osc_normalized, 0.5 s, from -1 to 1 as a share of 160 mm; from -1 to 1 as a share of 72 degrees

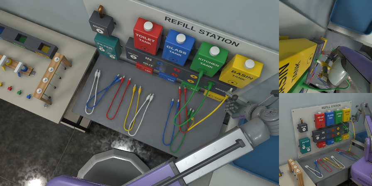R 604 -399 1135, 52 78 -36, -6 -38 -92, 0, tips 18 37 104, 19 59 104, 7 33 70, -8 28 64, -17 31 56. Base. Camera 308 -129 2017, 25 6 -97, 23 -97 -1

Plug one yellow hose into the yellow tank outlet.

[0.068, -0.004, 0.010, 0.012, 0.000, -0.002, 0.99, -0.018, -0.085, 0.076, -0.024, 0.076, 0.082, 0.000, -0.008, -0.010, 0.001, 0.000, -0.012, 0.001, 0.005, -0.019, 0.000, 0.000, 0.000]
